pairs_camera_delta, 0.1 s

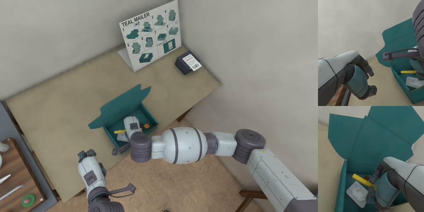R -153 125 897, -22 33 92, -14 -94 31, 2, tips 25 41 133, 27 71 135, 9 56 79. L -258 224 715, -24 4 97, 58 81 11, 31, tips 21 -32 153, 30 -84 155, 6 -84 154. Base. Camera 950, 16 -40 -90

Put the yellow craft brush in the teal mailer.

R: position x=-7 y=+7 z=+26 rotation rx=-2.9 ry=+1.9 rz=-1.5 grip=-2 thumb thumb_x=+1 thumb_y=+4 thumb_z=-1 index index_x=+1 index_y=-4 index_z=-2 middle middle_x=+0 middle_y=-1 middle_z=+1 | L: position x=+0 y=+0 z=+0 rotation rx=+0.0 ry=+0.1 rz=+0.0 grip=+1 thumb thumb_x=+0 thumb_y=+0 thumb_z=+0 index index_x=+0 index_y=-1 index_z=+0 middle middle_x=+0 middle_y=+0 middle_z=+0 | base forward=+0 left=+0 turn_left=+0.0
